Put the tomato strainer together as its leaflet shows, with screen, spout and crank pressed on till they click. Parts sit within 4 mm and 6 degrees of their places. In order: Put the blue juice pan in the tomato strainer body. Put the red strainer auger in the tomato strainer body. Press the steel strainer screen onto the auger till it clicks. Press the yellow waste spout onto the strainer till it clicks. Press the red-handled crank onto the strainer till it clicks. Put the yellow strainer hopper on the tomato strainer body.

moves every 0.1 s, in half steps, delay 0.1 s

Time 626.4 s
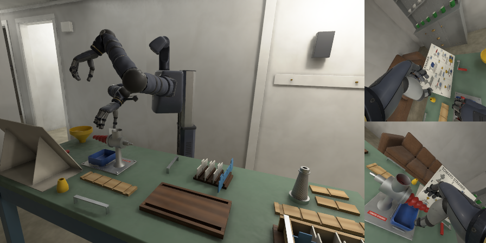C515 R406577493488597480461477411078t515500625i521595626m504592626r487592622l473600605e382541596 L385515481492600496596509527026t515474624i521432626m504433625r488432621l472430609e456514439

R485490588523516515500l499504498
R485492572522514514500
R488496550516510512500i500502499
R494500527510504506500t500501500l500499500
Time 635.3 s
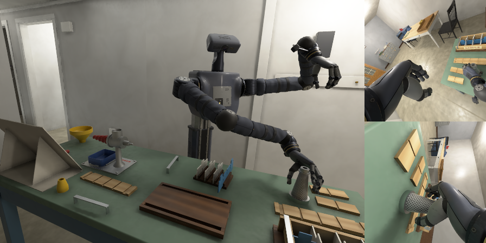C515 R625611414454567441579500438074t515505624i521602626m504588625r488588622l473584611e551554446 L659515460505600493458508590026t515474624i521432626m504433625r488432621l472430609e690514536

Rt500504500m500495500r500495500
Rt500504500m500495500r500495500
Rt500504500m500495500r500495500
Rt500504500m500495500r500495500
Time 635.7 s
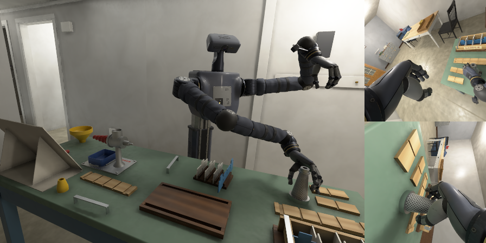C515 R625611414454567441579500438067t515510624i521602625m504582625r488582622l472590609e551554446 L659515460505600493458508590026t515474624i521432626m504433625r488432621l472430609e690514536

Rm500495500r500495500
Rt500503500m500495500r500495500
Rt500503500m500495500r500495500
Rt500503500m500495500r500495500
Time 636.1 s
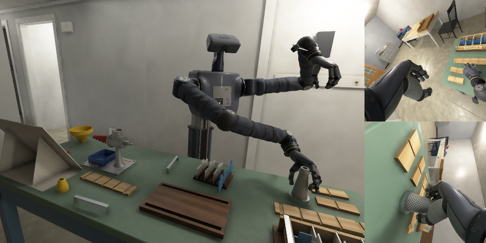C515 R625611415454567441579500438060t515514624i521602625m504576625r488576622l472590609e551554446 L659515460505600493458508590026t515474624i521432626m504433625r488432621l472430609e690514536

Rt500503500m500495500r500495500
Rt500503500m500501500r500495500
Rt500504499i500499500m500498499r500511500
Rt501516497i500492502m500495498l500499500
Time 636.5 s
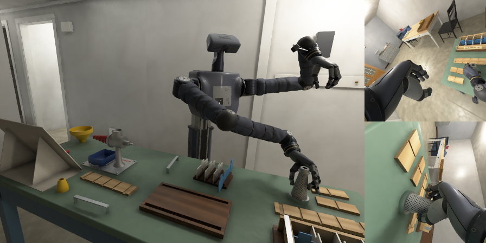C515 R625611414454567441579500438057t515516625i521602625m504572626r488570622l472590609e551554446 L659515460505600493458508590026t515474624i521432626m504433625r488432621l472430609e690514536

Rt502526494i500487503m500491497
Rt502528493i500488502m500489497l500498500
Rt501525493i500491501m500485496r500500499l500498501
Rt500520494m501481495r500499500l500497501
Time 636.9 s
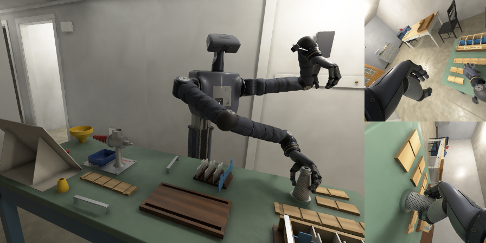C515 R625611415454567441579500438045t516523623i520591628m504576626r488582622l472589609e551554446 L659515460505600493458508590026t515474624i521432626m504433625r488432621l472430609e690514536

Rt500520494i500498499m501478493r500498500
R500498500t500521493i500498499m502478493l501500500
R498476499505500498500i500499499l500501500
R496454500510500494500
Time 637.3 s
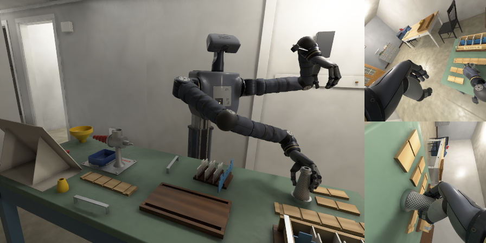C515 R625611415454567442579500438039t517525623i520582629m503576626r488580622l472587610e551553446 L659515460505600493458508590026t515474624i521432626m504433625r488432621l472430609e690514536

R488446500519498490500t498523493i500501499r500499500l500501500
R483450502530496487500
R477450503533496486500
R476450507534496485500e444466462
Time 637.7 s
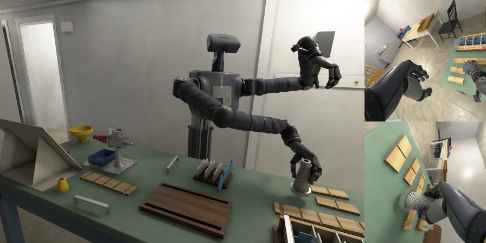C515 R623601415460578451580503440039t518524624i520581629m504575626r488580622l472588610e544548439 L659515460505600493458508590026t515474624i521432626m504433625r488432621l472430609e690514536

R475448511536496486500
R476446514535498487500t497523493i500501499
R479446518535498487500
R481446521536496488500
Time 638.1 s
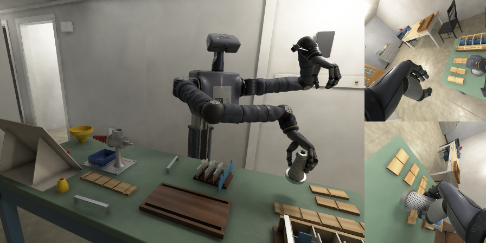C515 R619591418469590469582509443039t518524624i520581629m504575626r488579622l473588610e533542432 L659515460505600493458508590026t515474624i521432626m504433625r488432621l472430609e690514536

R484446525536496488500
R487444527536498488500
R492444530536498488500t496523493
R497446535535496490500
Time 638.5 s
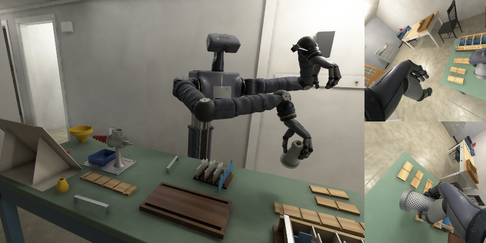C515 R615578424479598497585516449040t517524624i520581629m504575626r488579622l473588610e525540429 L659515460505600493458508590026t515474624i521432626m504433625r488432621l472430609e690514536

R501448539536496493500
R504450539536496493500
R502460533531496494500
R497474526524498495500
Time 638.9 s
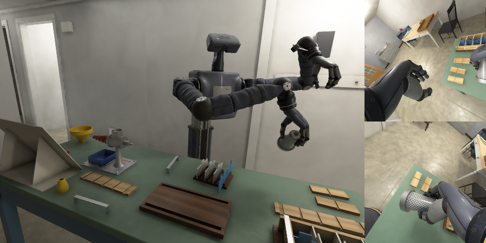C515 R615568432485597520587522456040t515524624i520581629m504575626r488579622l473588610e524539428 L659515460505600493458508590026t515474624i521432626m504433625r488432621l472430609e690514536

R496488516513500498500
R497496505504500500500
hold
hold
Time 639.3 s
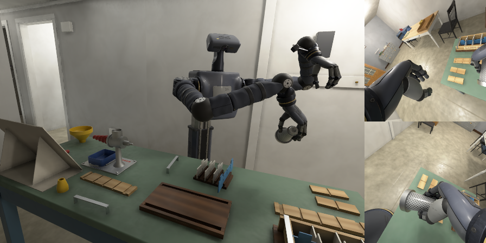C515 R615563438488594533588526461040t515524624i520581629m504575626r488579622l473588609e523539428 L659515460505600493458508590026t515474624i521432626m504433625r488432621l472430609e690514536

B499500499
B495500494
B487500484
B476501472
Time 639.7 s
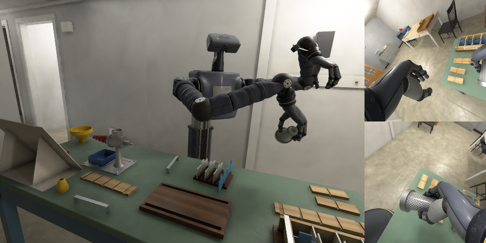C515 R614563438488593533588526460040t515524624i520581629m504575626r488579622l473588609e522539429 L659515460505600494459508591026t515474624i521432626m504433625r488432621l472430609e689514536

R494496503 L493496505 B467501461
B459502453
R495496504 B451502444
L499500502 B444503436
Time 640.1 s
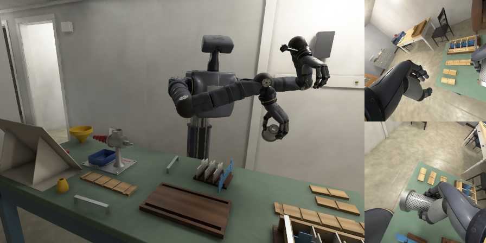C515 R597563443492593535583526450040t515524624i520581629m504575626r488579622l473588609e505539446 L644515460504600493469508595026t515474624i521432626m504433625r488432621l472430609e683514533

B440504430
R498498503 B437504425
L496500503 B435504424
B435505423
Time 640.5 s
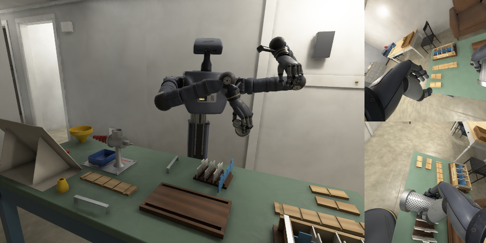C515 R567563461499593536571526434040t515524624i520581629m504575626r488579622l473588609e478539482 L617515467503600492490508599026t515474624i521432626m504433625r488432621l472430609e671514530

B436505424
B439504429
B444504435
B449503440
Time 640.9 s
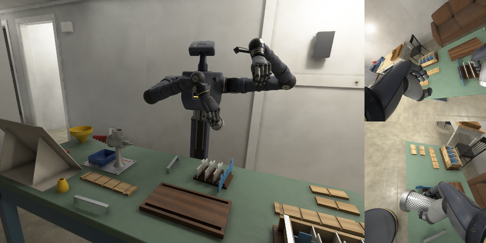C515 R540563486507594535554526420040t515524624i520581629m504575626r488579622l473588609e458539528 L589515482501600492513508599026t515474624i521432626m504433625r488432621l472430609e657514529

Rt498523494i501502499m501479492 L504502497 B456503449
B464502459
R502502497 B474501470
B483501481
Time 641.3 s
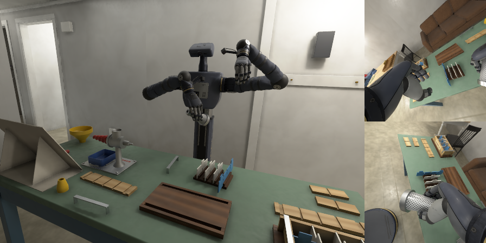C515 R525563508513594533540525412040t515523624i521581629m504575626r488579622l473588610e451539562 L573514495500600491529508595026t515474624i521432626m504433625r488432621l472430609e647514531

L504504493 B493501490
R503502495 B502501493
R502502497 B510501486
B517500473
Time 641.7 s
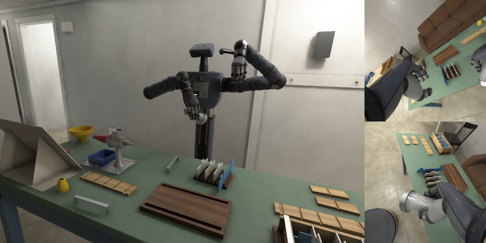C515 R523563513514594532537526411040t515523624i521580629m504575626r488579622l473588610e450539568 L571514498499600491532508594026t515474624i521432626m504433625r488432621l472430609e646514532

R492502498 B523500462
L489500499 B530499453
B536498445
B541498437
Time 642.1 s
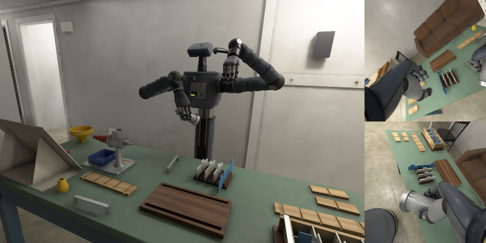C515 R508563507516594531529526408040t515523624i521580629m504575626r488579622l473588610e441539569 L555514488498600492540508591026t515474624i521432626m504433625r488432621l472430609e632514515

B546497432
B551496426
R495500502 B554496422
L493502501 B556495420
